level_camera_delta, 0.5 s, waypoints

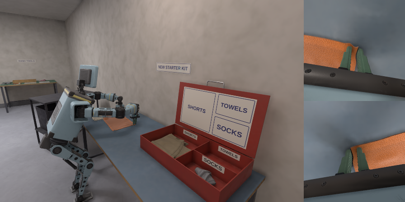R -197 727 1671, -7 100 -4, -81 -8 -59, 14. L -443 727 2028, -6 100 -5, 81 8 58, 15. Base. Camera 1561, 0 26 97, 100 -1 0

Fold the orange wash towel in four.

R492502496499500501493 L492504494500500500485 B499500500
